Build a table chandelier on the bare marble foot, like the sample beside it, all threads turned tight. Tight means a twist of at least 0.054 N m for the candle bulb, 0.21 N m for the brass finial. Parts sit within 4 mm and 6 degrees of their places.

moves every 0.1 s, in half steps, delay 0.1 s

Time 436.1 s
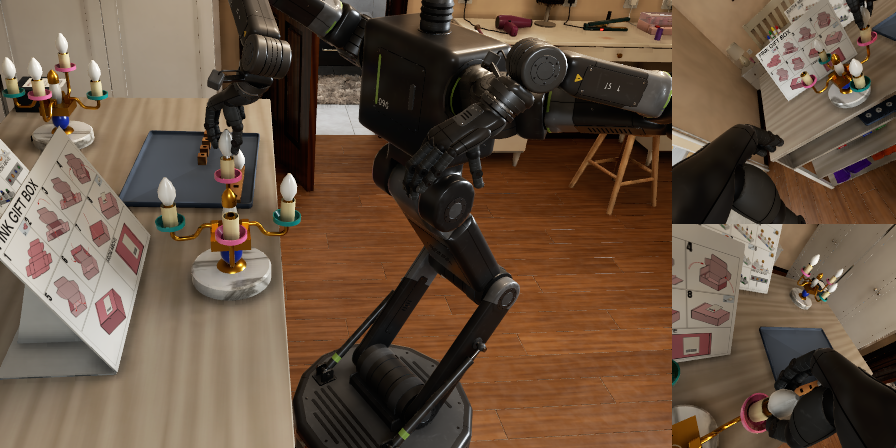C532 R455637542501600497414502552034t515521625i524570625m507570625r490543556l478542551e457559601 L551617473499600500597501522096t515512623i521394624m504394625r487393622l472396602e651586486

R499498504499382504500r500498506l501498505
R499498502499382504500t500501500r500499504l500499503e477512602
R497498501499382504500r500497504l501498505
R497500501499382504500r500498504l500500503e480536618
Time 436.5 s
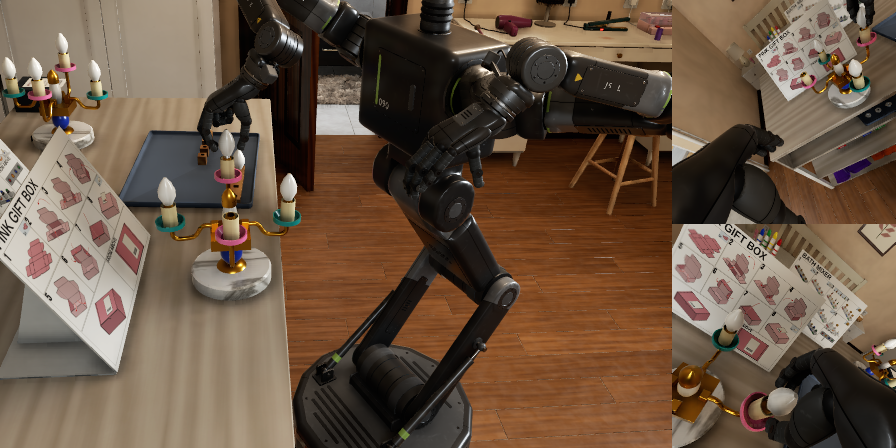C532 R455636543501600497404500473036t515521625i524572626m507572625r490541561l478540555e453561621 L551617473499600500597501522096t515512623i521394624m504394625r487393622l472396602e650586486

R497500501499386504500l500500502
R497500501499392504500l500500502
R496500501497402501500m499500500r500500502e495542578
R496500501497412501500r500501502
